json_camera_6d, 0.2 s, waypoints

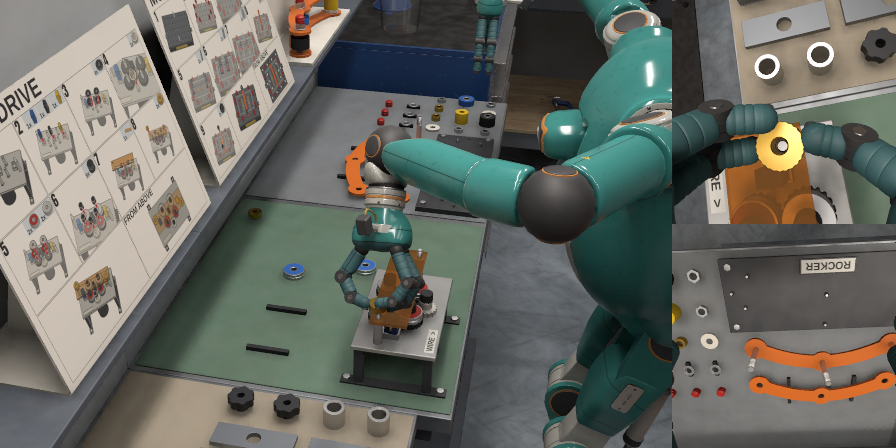R 312 -353 1880, 0 86 52, -22 50 -84, 126, tips 0 -75 146, 12 74 147, -12 74 147. L 56 124 1299, -10 99 -8, -89 -5 46, 16, tips 0 17 130, 12 -12 129, -12 -20 131. Base. Camera 919, 0 -86 -52
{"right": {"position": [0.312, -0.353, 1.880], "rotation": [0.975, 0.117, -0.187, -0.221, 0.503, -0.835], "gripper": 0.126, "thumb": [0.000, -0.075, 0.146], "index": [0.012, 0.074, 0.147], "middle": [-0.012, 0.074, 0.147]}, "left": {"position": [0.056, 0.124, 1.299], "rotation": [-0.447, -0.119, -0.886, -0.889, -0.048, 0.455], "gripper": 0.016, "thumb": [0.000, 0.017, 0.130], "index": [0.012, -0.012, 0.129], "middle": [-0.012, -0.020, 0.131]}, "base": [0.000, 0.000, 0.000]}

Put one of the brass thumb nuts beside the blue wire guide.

{"right": {"position": [0.312, -0.353, 1.880], "rotation": [0.975, 0.117, -0.187, -0.221, 0.503, -0.836], "gripper": 0.126, "thumb": [0.000, -0.075, 0.146], "index": [0.012, 0.074, 0.147], "middle": [-0.012, 0.074, 0.147]}, "left": {"position": [0.056, 0.128, 1.301], "rotation": [-0.448, -0.122, -0.886, -0.889, -0.047, 0.456], "gripper": 0.001, "thumb": [0.000, 0.013, 0.128], "index": [0.012, -0.012, 0.129], "middle": [-0.012, -0.011, 0.128]}, "base": [0.000, 0.000, 0.000]}
